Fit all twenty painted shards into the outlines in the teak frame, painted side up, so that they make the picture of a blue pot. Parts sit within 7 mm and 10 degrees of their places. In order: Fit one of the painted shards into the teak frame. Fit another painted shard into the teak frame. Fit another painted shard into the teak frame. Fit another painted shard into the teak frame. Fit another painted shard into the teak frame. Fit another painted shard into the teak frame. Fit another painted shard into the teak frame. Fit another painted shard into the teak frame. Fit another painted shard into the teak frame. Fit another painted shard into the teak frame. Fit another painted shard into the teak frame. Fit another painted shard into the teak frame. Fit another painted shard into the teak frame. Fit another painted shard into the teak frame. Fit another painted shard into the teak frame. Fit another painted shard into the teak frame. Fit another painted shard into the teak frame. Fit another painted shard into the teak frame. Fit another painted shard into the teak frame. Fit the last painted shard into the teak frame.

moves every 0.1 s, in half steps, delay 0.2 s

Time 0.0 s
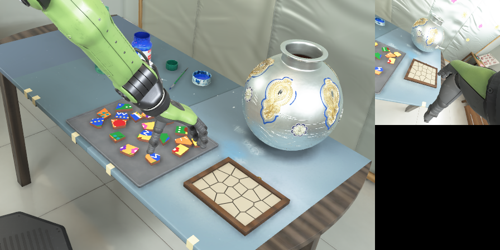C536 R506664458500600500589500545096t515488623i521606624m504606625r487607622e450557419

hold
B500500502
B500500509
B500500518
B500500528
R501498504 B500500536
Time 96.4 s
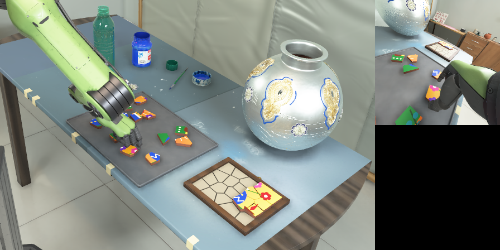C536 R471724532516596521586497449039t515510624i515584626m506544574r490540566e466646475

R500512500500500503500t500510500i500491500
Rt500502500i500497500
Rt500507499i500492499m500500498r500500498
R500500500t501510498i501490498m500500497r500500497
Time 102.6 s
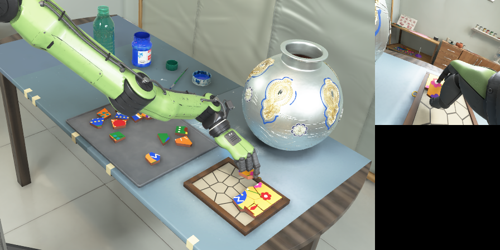C536 R561719503534594496558475423027t515518624i515575625m506545563r490543556e478647484

hold
R496514504503500503500
R493528507506500506500
R494528506506498506500
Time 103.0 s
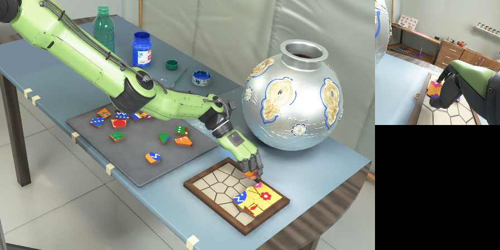C536 R563719504535594497558476422027t515518624i515575625m506545563r490543556e478647485

R499520501504498504500
R500512500503500503500
R500508500
R501504499501500501500
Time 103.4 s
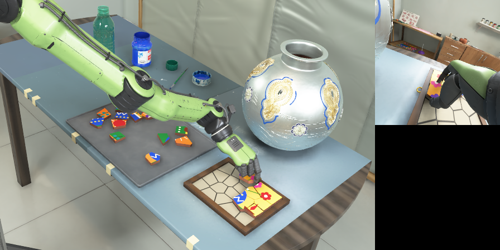C536 R562724505531595501560481422027t515518624i515575625m506545563r490543556e477648488

R504504499t502510499i501491499
R503502497503500500500t500503500i500497500
R501502499t500499500i500501500
Rt499498500i500502500
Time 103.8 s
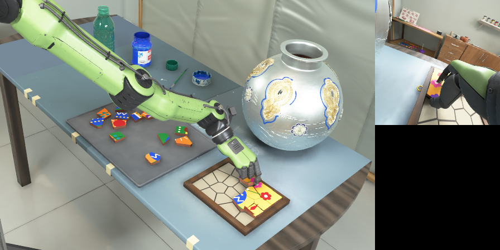C536 R562726504530595502560483422027t515518624i515575625m506545563r490543556e477647490

Rt500497500i500503500
Rt500496500i500503500
hold
hold
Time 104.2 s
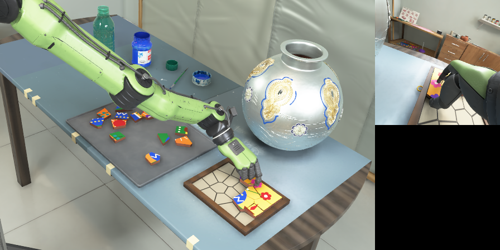C536 R562726504530595503560483422030t515516624i515578625m506545563r490543556e477647490

Rt500497500
R499498501
R497498503
R496496504499500499500m500500501r500500501
R496494504t500501500m500499505r500499505
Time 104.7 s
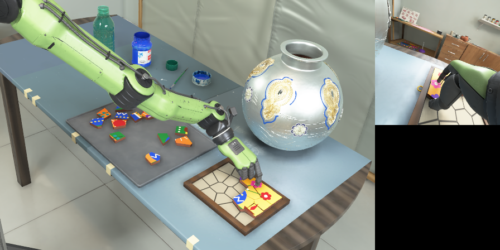C536 R562726504530595502560483422035t515512624i515580625m506545563r490543556e477647490

R497488503497500497500m500498507r500497506
R497480503494500497500i500501500m500499508r500498507
R479470516492504497500t500502500i500498500m500500507r500499506
R446462537489512503500t501507500i501493500m500500503r500500503
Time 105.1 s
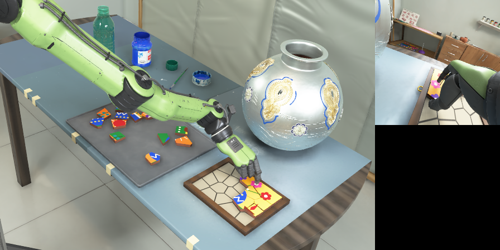C536 R562724505532595501560481422034t515512624i515580625m506543569r490541561e477648489

R417466552489518506500t500503500i500497500m500500502r500500502
R398478559492518511500t501508499i501493499m500500499r500500499
R390492562494514514500t500498500i500503500m500500501r500500501
R390500565499512516500i500503500
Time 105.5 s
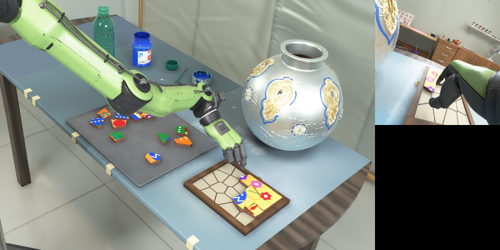C536 R546717514528596490552476418026t515518624i515575625m506543574r490540565e475650486

R391504564503510514500
R390508565506506514500
R390514565508504517500
R391518564510502516500
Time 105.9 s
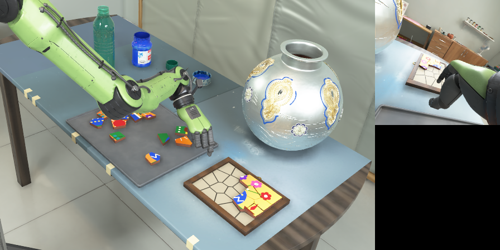C536 R522717527517598490549483414030t515515624i515578625m506543574r490540566e468657490

R404516556511502514500
R425514544508502511500
R452510528506500508500
R477506514
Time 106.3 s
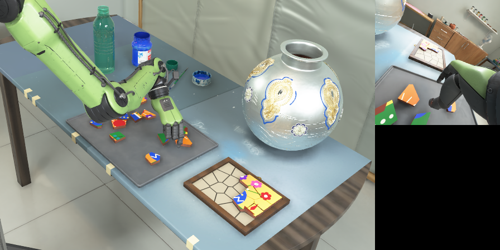C536 R503720538508600496549493413030t515515624i515578625m506543574r490540566e461662493

hold
hold
hold
hold
R500500500 B500500501
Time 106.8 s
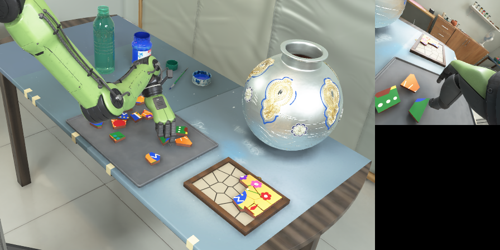C536 R499721540505600498549496413030t515515624i515578625m506543574r490540566e458663495

B500500510
B500500526
R499500501 B500500544
B500500557
R497498503 B500500565
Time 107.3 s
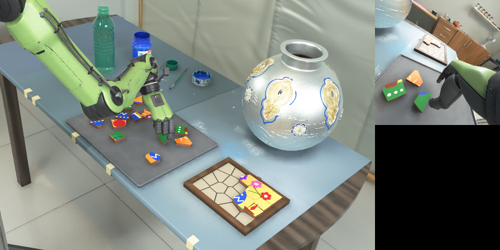C536 R495721546505600499553496415030t515515624i515578625m506543574r490540566e457663498

R499498501 B500500565
B500500560
B500500549
B500500533
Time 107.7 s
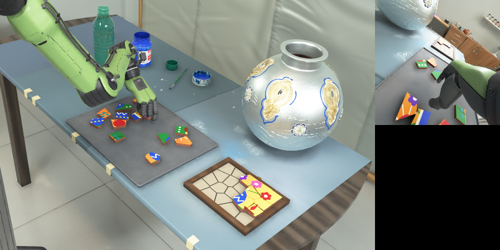C536 R479721569506600500568496427030t515515624i515578625m506543574r490540566e452664514

R501500499 B500500514
R503502497
hold
R500500500
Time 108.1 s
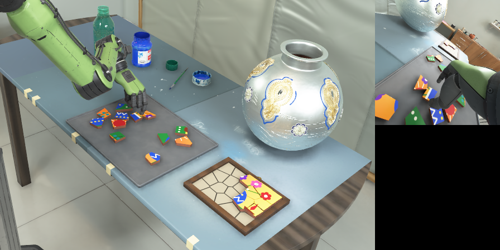C536 R471721578506600500574496433030t515515624i515578625m506543574r490540566e447663522

hold
hold
hold
R499522501501500501500
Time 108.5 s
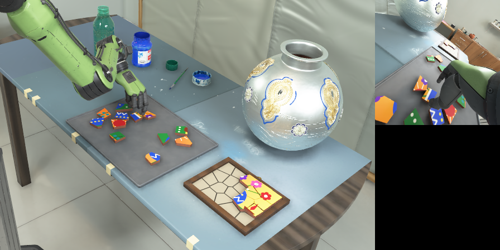C536 R472721578506600500574496432030t515515624i515578625m506543574r490540566e447663522

R497542503503500506500t500503500i500497500
R497540503t500505500i500496500m500500499r500500499
R500524503t500504500i500497500m500501500r499500500
R499512501t500510500i500491500r500500501
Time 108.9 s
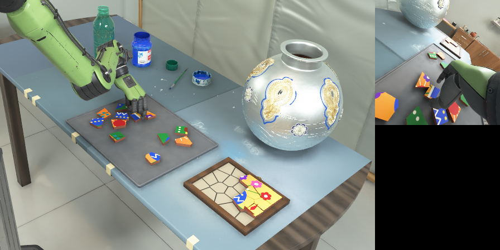C536 R471727578503600501574498432027t515517624i515576625m506543574r490540566e445664523

R500506500t500503500i500497500r500500501
R500502500500500500500t500507499i500492499m500500498r500500498
Rt501511497i502489497m500500497r500500497
Rt501512497i502488497m500500497r500500497
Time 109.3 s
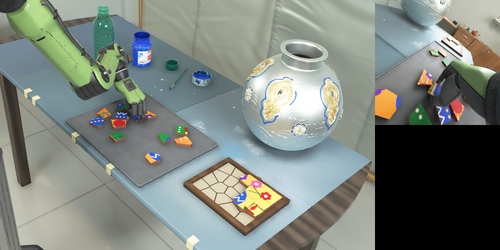C536 R471729578503600501574499432021t515522625i515572625m506544574r490540566e445664523

Rt501513497i502487497m500500497r500500497
Ri501488498m500500497r500500497
R500496500m500500497r500500497
R500492500m500500497r500500497
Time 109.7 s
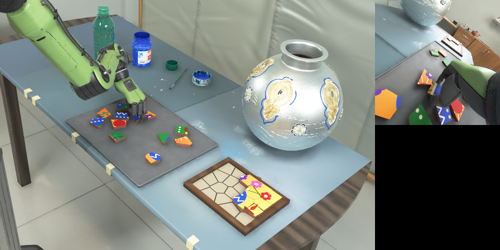C536 R471729578503600501574499432019t515523624i516570625m506544570r490540562e445664523

R500486500
R499478499500500497500t501512498m500500497r500501497
R518466496497498494500
R554456492492492492500m500500497r500501498
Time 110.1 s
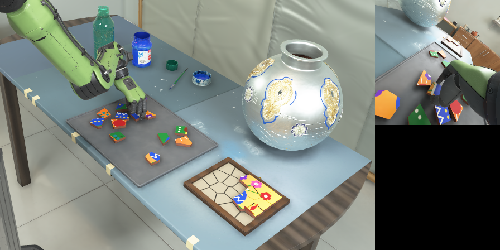C536 R471727578503600501574498432019t515523624i516571625m506544567r490540559e445664523

R582460489490486490500
R598472485489484489500m500501498r500501499
R603484482490484490500
R603488482490482490500
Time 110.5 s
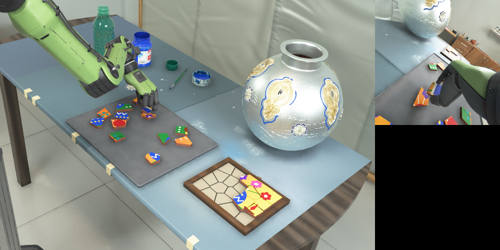C536 R487718576511599495579489439019t515523624i516571625m506544563r490542557e454659521

R605494480492480492500
R605498480493478490500
R603502479494476492500
R603506479497474492500
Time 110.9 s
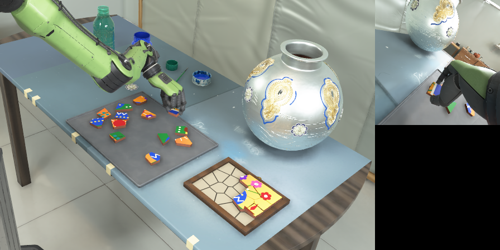C536 R507717573517598491585481450019t515523624i516571625m506545563r490542556e461655520

R592508482499476493500
R571506486500480494500
R544504490500486497500
hold
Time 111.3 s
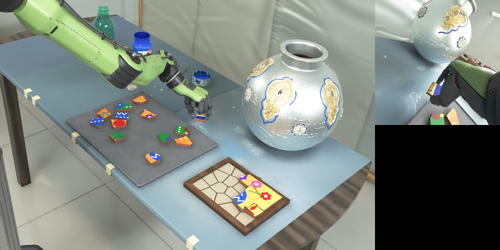C536 R528719569523597493591476466019t515523624i516571625m506545563r490542556e467649517

hold
R499498499
hold
hold
